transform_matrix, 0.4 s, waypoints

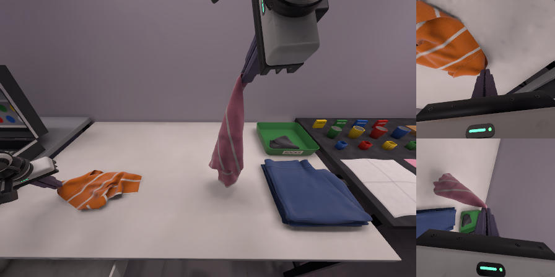R 482 -88 1286, 71 -1 -70, 70 8 71, 2. L 458 601 883, 31 24 -92, -62 78 0, 3. Base. Head 0 40. Camera 155 0 1376, 77 0 -64, 0 -100 0
right matrix: -0.051 0.698 0.715 0.482 0.997 0.078 -0.005 -0.088 -0.060 0.712 -0.700 1.286; gripper: 0.002
left matrix: -0.719 -0.624 0.307 0.458 -0.576 0.781 0.239 0.601 -0.389 -0.005 -0.921 0.883; gripper: 0.003
base: 0.000 0.000 0.000
head: 0.000 0.698

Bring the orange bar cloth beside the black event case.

right matrix: 0.000 0.709 0.705 0.484 1.000 0.004 -0.003 -0.084 -0.005 0.705 -0.709 1.283; gripper: 0.005
left matrix: -0.714 -0.638 0.291 0.458 -0.589 0.770 0.244 0.624 -0.380 0.003 -0.925 0.862; gripper: 0.004
